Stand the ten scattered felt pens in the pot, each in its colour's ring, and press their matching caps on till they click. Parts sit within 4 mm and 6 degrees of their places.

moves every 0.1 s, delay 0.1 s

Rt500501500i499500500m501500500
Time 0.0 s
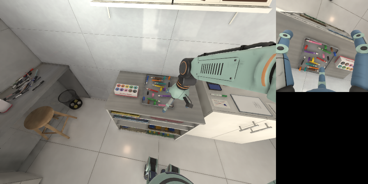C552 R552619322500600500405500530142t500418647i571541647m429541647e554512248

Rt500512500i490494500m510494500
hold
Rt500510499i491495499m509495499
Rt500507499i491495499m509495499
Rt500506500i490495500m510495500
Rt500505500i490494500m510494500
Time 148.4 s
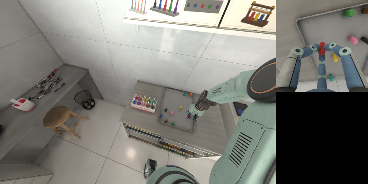C552 R593668326499600500443500582012t500487646i512507646m487507646e575534281

R447477525499483501500
R446479526499483502500
R444480526500483502500
R444481526500483501500
R444482526500483501500
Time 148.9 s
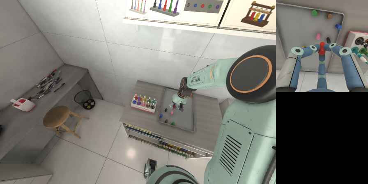C552 R564656339499600498420500560012t500487646i512507646m487507646e559531282

R444484526501484501500
R445486526501485501500
R443486527501485501500
R442487527501486501500
R444488526502487500500
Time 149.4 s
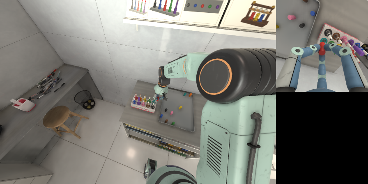C552 R533648354499600499406499535012t500487646i512507646m487507646e545534286

R444490526502487500500
R444492526502487500500
R445495526502488500500
R448499524502490500500
R458506519501492500500
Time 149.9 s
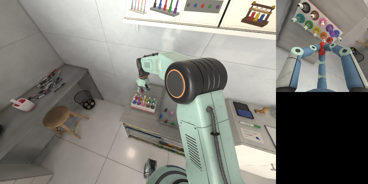C552 R502644368500600501401500512012t500487646i512507646m487507646e530546293

R472510513500494499500
R486508507
R496503502
hold
hold
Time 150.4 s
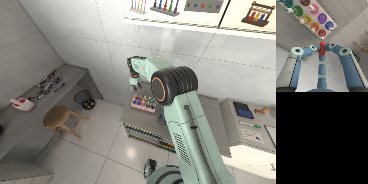C552 R495647371501600501400501507012t500487646i512507646m487507646e525553297

R501509500
R502518499501500499500
R502522499
R501520500
R501517500
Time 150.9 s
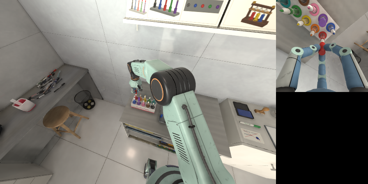C552 R495656371502600502400502507012t500487646i512507646m487507646e524555298

R500514500
R500512500i484492491m515491491
R500509500
R500506500
R500505499
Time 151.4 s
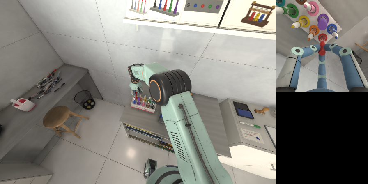C552 R495661371502600502400502507012t500487646i512507646m487507646e524558299

R500505500
hold
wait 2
R500503499t500506497i492496496m508496496
R500501500t500499500i499500500m501500500
R500500500t500498500i502501500m498501500
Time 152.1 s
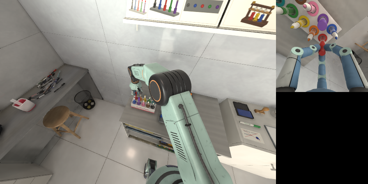C552 R495661371502600502400502507013t500486646i512507646m486508646e524558299

R502498500t500496500i504502500m497502500
R508485499500501500500t500493500i507504500m494504500
R518472497501503500500t500493500i507504500m494504500
R537475493500506500500i505502500m497502500
R554485490498509499500i502501500
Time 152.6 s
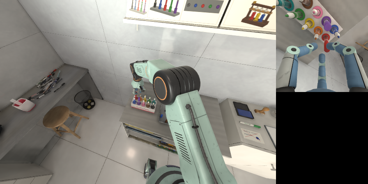C552 R504652370502600503401501512029t500478646i520511646m480512646e530550296

R562495489497511500500
R564502488498512500500
R565507487498512500500
R563509488498512500500
R564512488498513500500
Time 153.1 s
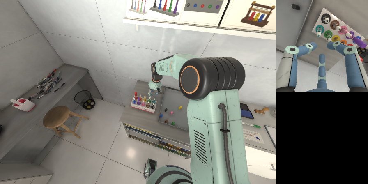C552 R539653363501600499406502533030t500477646i520511646m480512646e547542293

R563515488499514500500
R561516489500514500500
R562517488500514500500
R562520488500514499500
R560522488501514499500
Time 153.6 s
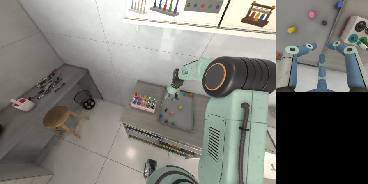C552 R572663357500600498418501557030t500477646i520511646m480512646e563543293

R557524489501513500500
R553525490501512500500
R541526492501510499500
R526523494501507499500
R512514497
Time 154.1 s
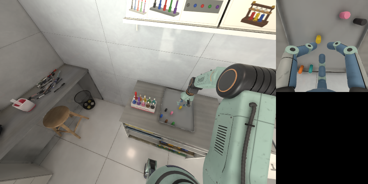C552 R597676352500600500430500572030t500477646i520511646m480512646e577551295

hold
hold
hold
R499509499
R499518498
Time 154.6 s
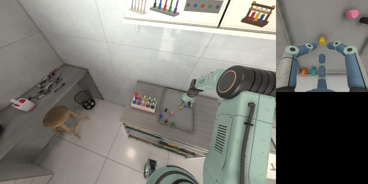C552 R598678352500600500431500572030t500477646i520511646m480512646e578553296

R500522499500501500500
R500520500
R500514500
R500508500
hold
